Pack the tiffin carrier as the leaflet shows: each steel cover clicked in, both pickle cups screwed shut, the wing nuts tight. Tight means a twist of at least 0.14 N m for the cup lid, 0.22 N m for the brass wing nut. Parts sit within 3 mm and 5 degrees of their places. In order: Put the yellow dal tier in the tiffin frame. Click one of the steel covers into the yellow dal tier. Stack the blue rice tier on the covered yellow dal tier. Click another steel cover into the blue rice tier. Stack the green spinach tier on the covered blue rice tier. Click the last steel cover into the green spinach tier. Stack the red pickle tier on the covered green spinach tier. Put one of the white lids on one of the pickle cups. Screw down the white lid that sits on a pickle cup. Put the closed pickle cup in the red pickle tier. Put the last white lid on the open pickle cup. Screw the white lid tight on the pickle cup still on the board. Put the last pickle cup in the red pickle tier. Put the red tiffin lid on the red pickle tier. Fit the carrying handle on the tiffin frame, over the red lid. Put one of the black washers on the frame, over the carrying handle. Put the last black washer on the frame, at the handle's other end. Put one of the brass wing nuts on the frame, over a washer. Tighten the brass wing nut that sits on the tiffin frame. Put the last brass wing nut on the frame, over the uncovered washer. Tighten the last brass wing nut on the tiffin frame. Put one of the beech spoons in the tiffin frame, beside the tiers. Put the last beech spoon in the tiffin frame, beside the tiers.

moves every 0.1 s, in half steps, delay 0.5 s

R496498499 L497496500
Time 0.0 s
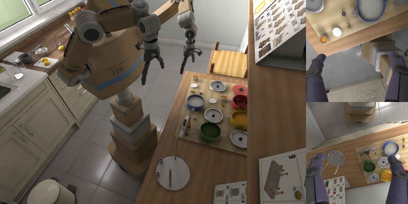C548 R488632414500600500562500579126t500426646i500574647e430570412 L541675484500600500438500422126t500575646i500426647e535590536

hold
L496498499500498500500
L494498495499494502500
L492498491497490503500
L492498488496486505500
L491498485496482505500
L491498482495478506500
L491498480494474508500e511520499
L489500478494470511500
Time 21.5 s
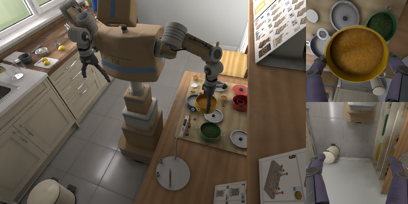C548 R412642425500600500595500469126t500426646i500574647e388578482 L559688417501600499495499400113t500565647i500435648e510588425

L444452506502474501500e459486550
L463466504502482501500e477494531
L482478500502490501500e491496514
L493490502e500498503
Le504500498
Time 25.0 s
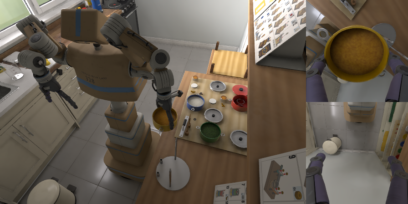C548 R380642381500600500595500468126t500426646i500574647e356578438 L498666373500600500543500410113t500565647i500435648e456573409

hold
hold
hold
hold
hold
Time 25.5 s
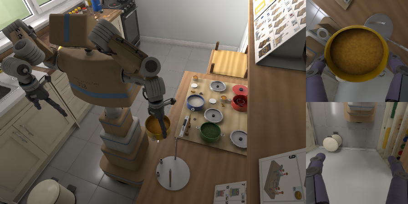C548 R372642371500600500595500468126t500426646i500574647e349578428 L491666363500600500543500410113t500565647i500435648e449573400

hold
hold
L511496483
L525498461
L538502438
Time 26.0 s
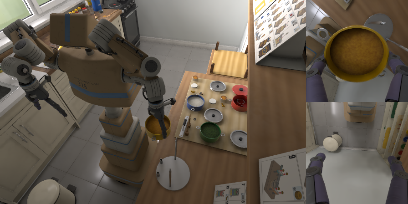C548 R372642371500600500595500468126t500426646i500574647e349578427 L491665363500600500543500410113t500565647i500435648e448573399

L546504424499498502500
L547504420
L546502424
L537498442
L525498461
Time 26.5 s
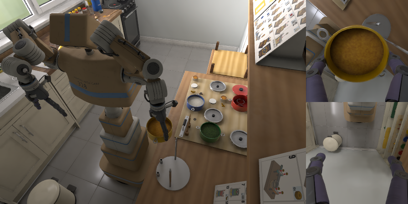C548 R372642372500600500595500468126t500426646i500574647e349578428 L494666359500600500543500410113t500565647i500435648e452573395

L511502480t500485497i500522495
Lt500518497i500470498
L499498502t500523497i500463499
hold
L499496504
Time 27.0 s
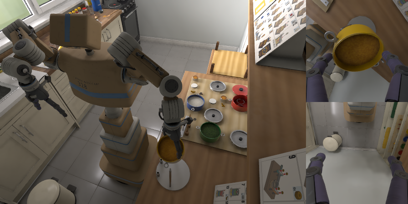C548 R373642371500600500595500468126t500426646i500574647e349578428 L506668339499600501543501410075t500549649i500457650e468578382

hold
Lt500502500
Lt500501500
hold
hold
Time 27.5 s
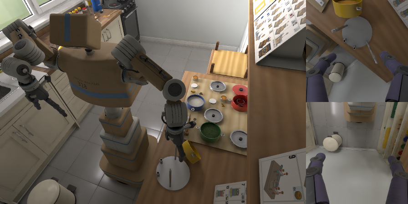C548 R372642371500600500595500468126t500426646i500574647e349578428 L508668336500600500543500410098t500559646i500444648e471579380

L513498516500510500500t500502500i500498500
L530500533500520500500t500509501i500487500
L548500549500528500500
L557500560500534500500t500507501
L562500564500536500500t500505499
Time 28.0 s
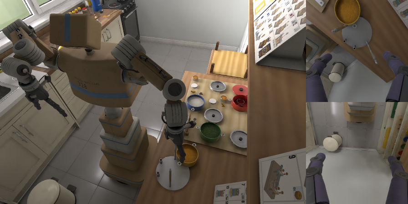C548 R373642371500600500595500468126t500426646i500574647e349578428 L508668336500600500543500410106t500562646i500439647e471579380

L560504562500536500500
L556516558501534498500
L548536549501528498500
L529566531501518498500
L510592513e527544458
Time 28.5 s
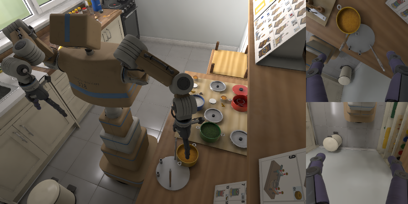C548 R373642371500600500595500468126t500426646i500574647e349578428 L517669345499600500525500403126t500571647i500426647e473579380

L499604504e527550455
L497602503498500499500
L496604505
L496600505
L497578503
